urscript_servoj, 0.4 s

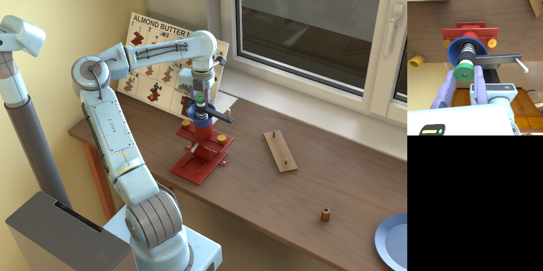R joints -68 62 -90 103 31 101 104, 518 172 262, 0 0 -100, 20 -98 0, 35. Torso joints 497. Camera -475 -620 1295, 56 46 -68, 58 -81 -7
servoj([-1.1955, 1.0752, -1.5675, 1.7955, 0.5458, 1.7586, 1.8203])
rq_move(132)
set_torso([0.497])

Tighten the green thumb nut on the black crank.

servoj([-1.2171, 1.2711, -1.7756, 1.8411, 0.5296, 2.0645, 2.5131])
rq_move(165)
